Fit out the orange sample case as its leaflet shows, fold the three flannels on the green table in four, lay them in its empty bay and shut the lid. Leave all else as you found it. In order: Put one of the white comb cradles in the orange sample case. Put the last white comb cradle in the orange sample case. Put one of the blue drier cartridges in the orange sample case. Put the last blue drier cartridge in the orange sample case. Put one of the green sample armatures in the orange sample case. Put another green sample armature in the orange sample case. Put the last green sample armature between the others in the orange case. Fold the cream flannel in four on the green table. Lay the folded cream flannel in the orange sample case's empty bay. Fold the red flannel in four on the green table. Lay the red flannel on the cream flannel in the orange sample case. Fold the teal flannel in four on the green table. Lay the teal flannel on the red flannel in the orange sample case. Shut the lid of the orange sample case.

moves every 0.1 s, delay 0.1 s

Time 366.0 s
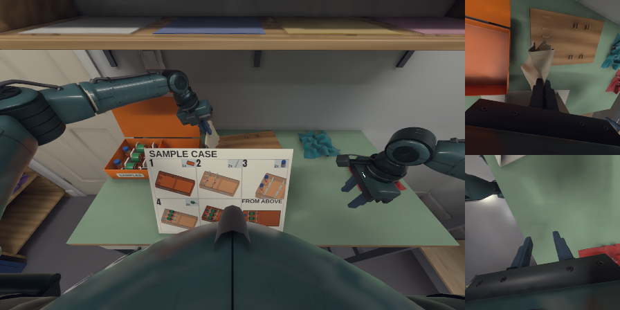C548 R589609305500600500509500600041e635541247 L478599367534594509594466495003e411538305 E500548

hold
hold
hold
hold
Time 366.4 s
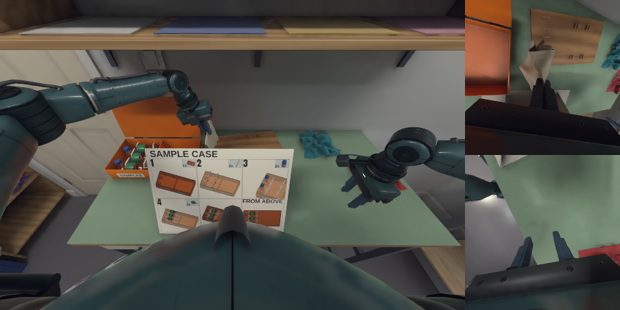C548 R589610305500600500509500600041e635541247 L478599367534594509594466495003e411538305 E500548

hold
L496505499499500500500
L491510497498500500500
L488513497497499500500
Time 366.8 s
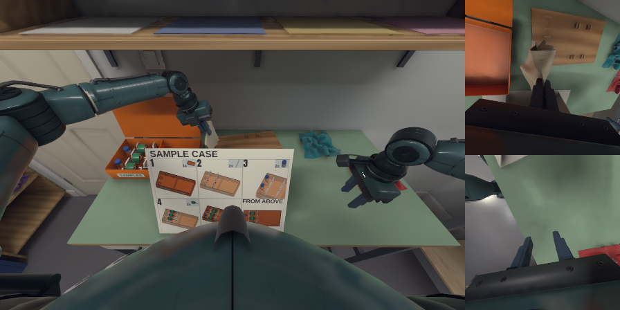C548 R589610305500600500509500600041e635541247 L477600366534594508594466495003e410539305 E500548

L489512497
L489512497498500500500
L489512496498500500500
L487512497497500500500
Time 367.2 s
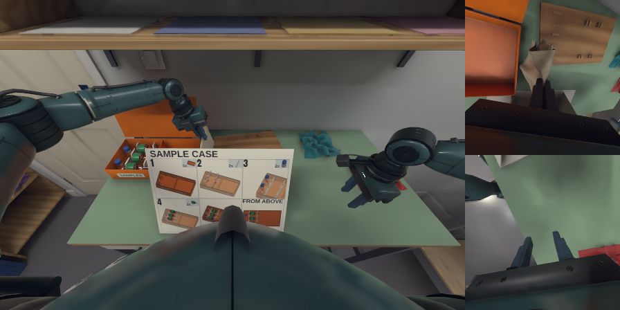C548 R589609305500600500509500600041e635541247 L472605365534594506594466497003e408541304 E500548

L485511498498500501500
L483511500498500501500
L483510500498500501500
L484510499498500501500
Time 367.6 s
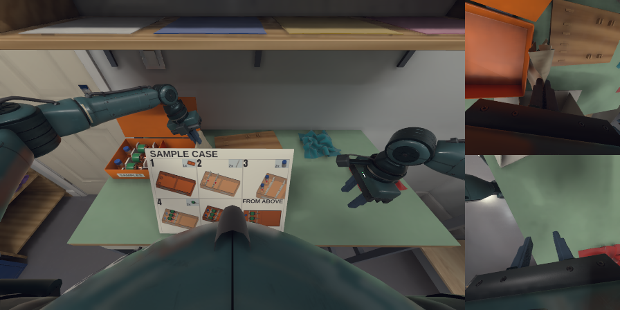C548 R589609305500600500509500600041e635541247 L466610365533594503594467498003e406544303 E500548

L484510499498500502500
L483511499
L483511499498500501500
L485511499499499501500e497501499
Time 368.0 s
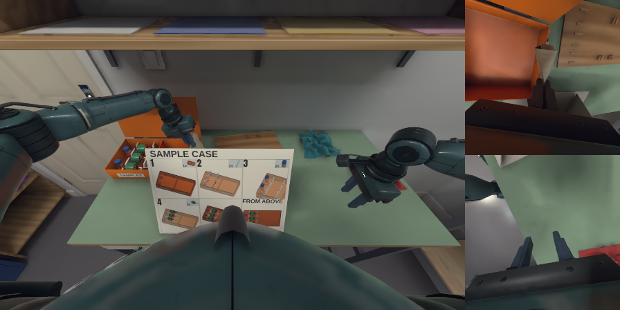C548 R589609305500600500509500600041e635541247 L459614364531595501595469499003e404546302 E500548

L488511500499500502500
L488511500500500502500
L488513499500500502500
L487513500500500502500
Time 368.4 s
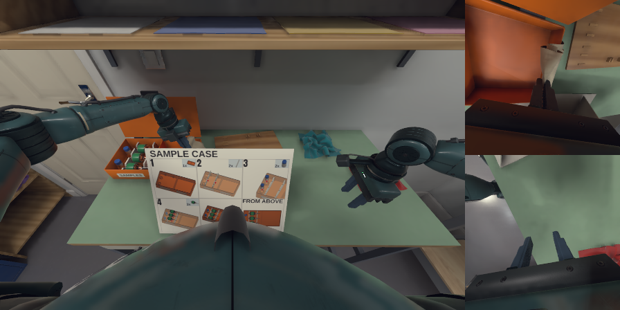C548 R589609305500600500509500600041e635541247 L453620364529596500596471499003e403547301 E500548

L488512500500500502500
L488512500500500502500
L489511499500499502500
L492507500
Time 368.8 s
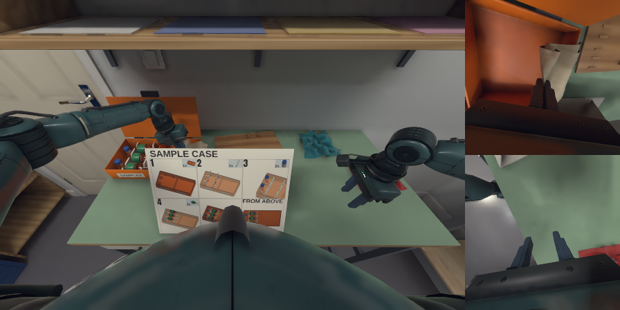C548 R589609305500600500509500600041e635541247 L449624364527596499596473499003e403549300 E500548

hold
hold
hold
hold
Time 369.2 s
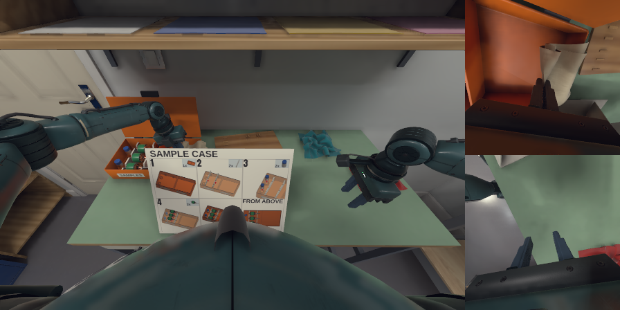C548 R589609305500600500509500600041e635541247 L448625364526597500597474500003e402550300 E500548

hold
hold
hold
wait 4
L497504500500500501500
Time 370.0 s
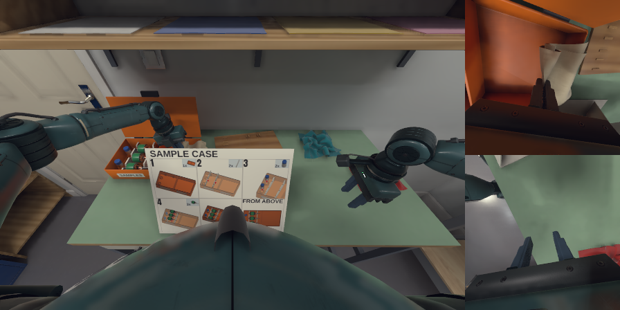C548 R589609305500600500509500600041e635541247 L448625364526597500597474500003e402550300 E500548

L494508499500500502500
L492510499500500502500
L491510499500500502500
L491509499500500502500
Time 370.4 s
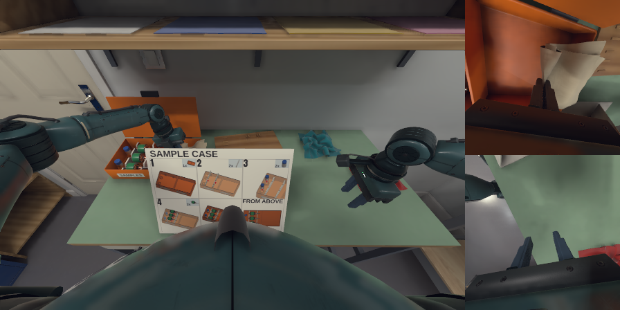C548 R589609305500600500509500600041e635541247 L445628364524597500597476499003e402551300 E500548

L492509499500500502500
L492509500500500502500
L492510500500500502500
L492510499501501502500
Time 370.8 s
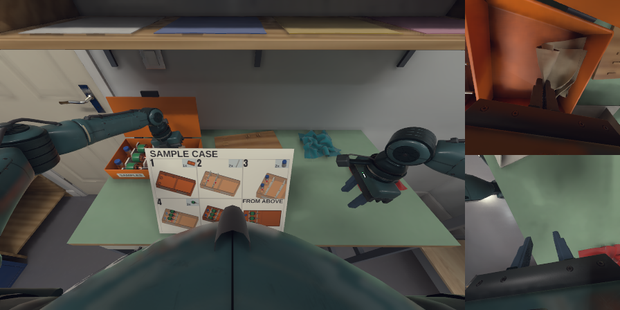C548 R589609305500600500509500600041e635541247 L441633364521598500598479499003e402553299 E500548

L492509499501501503500
L491508499500500503500
L490508500500499504500
L489508500500500504500
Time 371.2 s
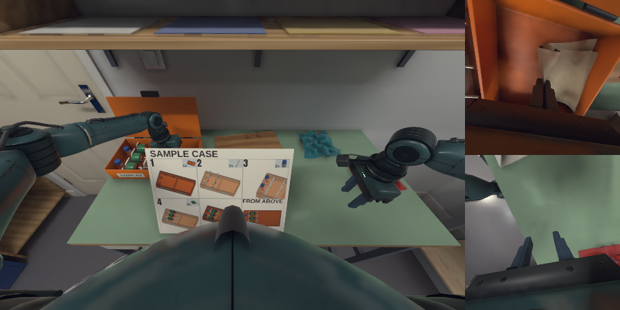C548 R589609305500600500509500600041e635541247 L438636363517599500599483499003e402554299 E500548

L489507500500500504500
L489507500500500504500
L489507500500500504500e502498502
L488507500500500505500
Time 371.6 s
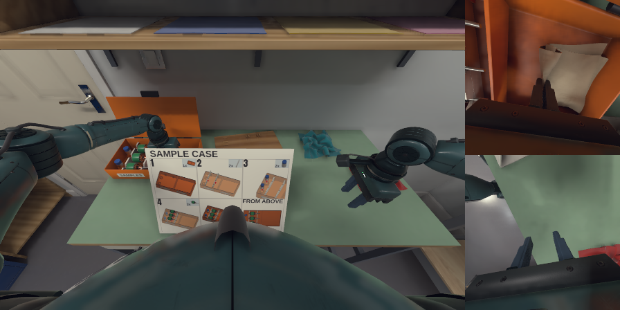C548 R589609305500600500509500600041e635541247 L433639363511599500599489498003e403554299 E500548

L488504500500500505500
L487505499500500505500
L486507499500499505500
hold
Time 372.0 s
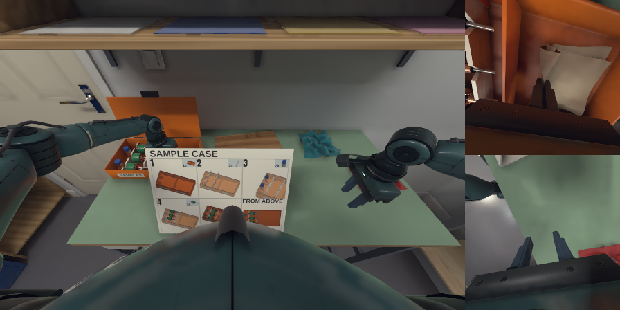C548 R589609305500600500509500600041e635541247 L429640364505600501600495499004e403553300 E500548

L494506499499500502500
hold
hold
hold
L498505498499500501500
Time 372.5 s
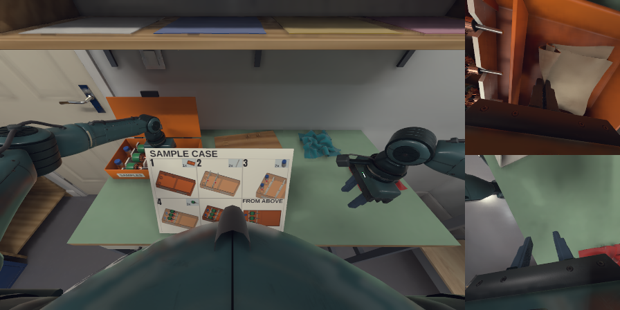C548 R589609305500600500509500600041e635541247 L427640364504600501600496499004e403553300 E500548

L498504497499499501510
L498504497499499501505
L499503498499500501509
L501498500
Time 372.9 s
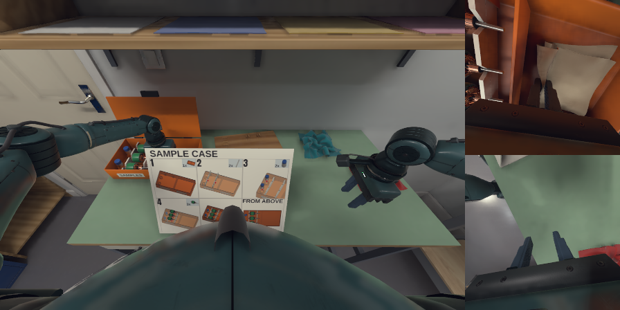C548 R589609305500600500509500600041e635541247 L427641363503600500600497499010e403553299 E500548

L501497500500500500508
hold
L500498501
L501493501
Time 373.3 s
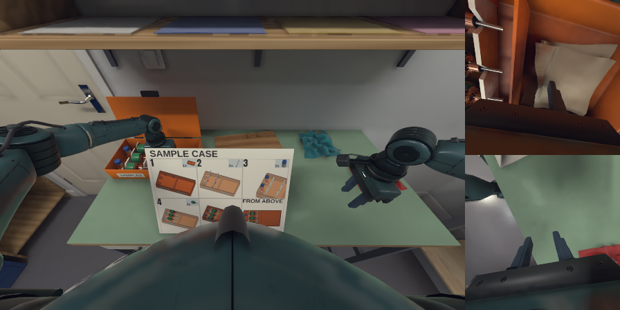C548 R589609305500600500509500600041e635541247 L427640363503600500600497499023e403553299 E500548

L502489501500500499503
L502487500
L502487500
L503487501500500499500
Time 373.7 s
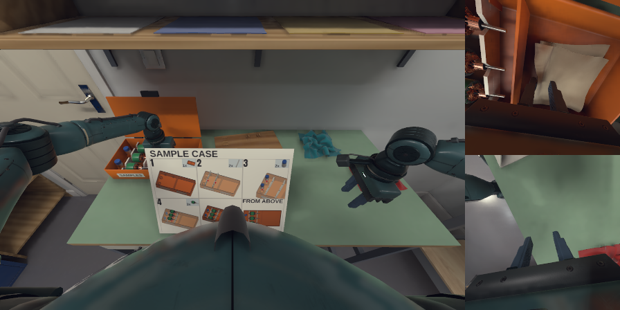C548 R589609305500600500509500600041e635541247 L428636363504600500600496499026e401551299 E500548

L503486501500500499504
L507481501500500497500
L511477502500500495500
L514474503500500494500
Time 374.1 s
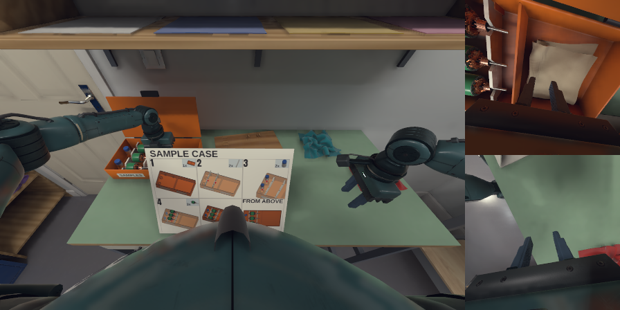C548 R589609305500600500509500600041e635541247 L430629363507600500600493499030e400548298 E500548

L514474503499500494504e499488500
L514474503499500495500
L514476503500500495500
L517479502500500495500
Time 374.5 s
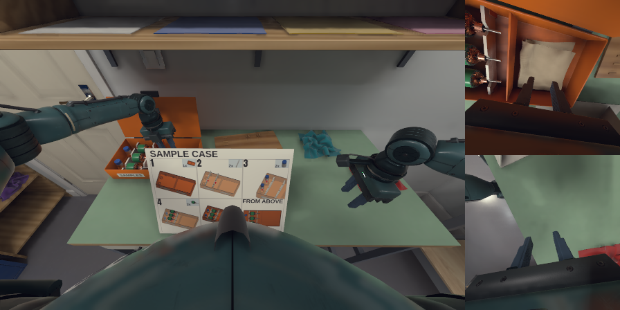C548 R589609305500600500509500600041e635541247 L436618365514599499599486499034e399544299 E500548

L519482502500500495505
L520484502500500496500
L520484502500500496503
L520485501500500496500
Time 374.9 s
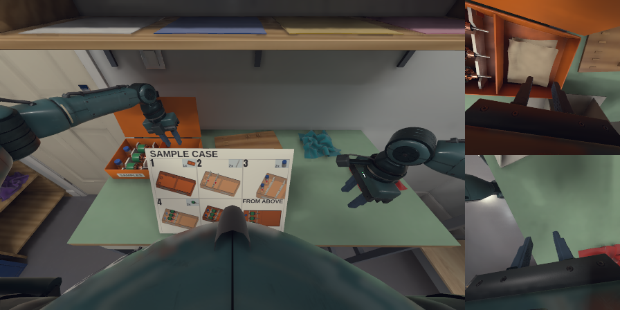C548 R589609305500600500509500600041e635541247 L444611365521598499598479500042e401542300 E500548

L519486501500500496500
L512491501
hold
hold
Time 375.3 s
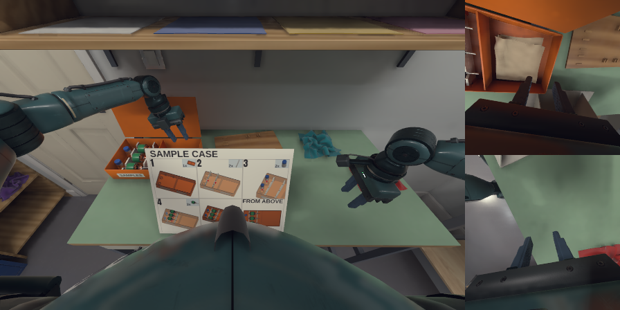C548 R589609305500600500509500600041e635541247 L450606366525597499597475499042e402541301 E500548

hold
L500500500
hold
B500499500
B500497500
B500493500
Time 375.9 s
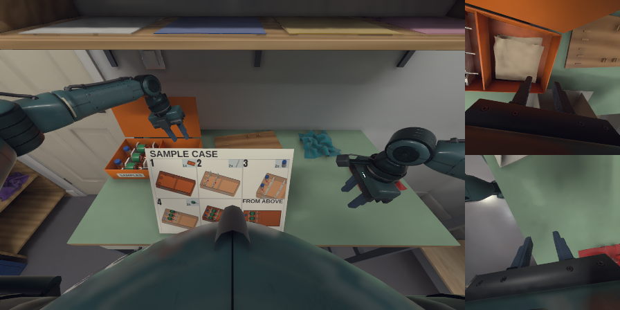C548 R589609305500600500509500600041e635541247 L450606366525597499597475499042e402541301 E500548

B500490500
B500487500
B500485500
B500482500
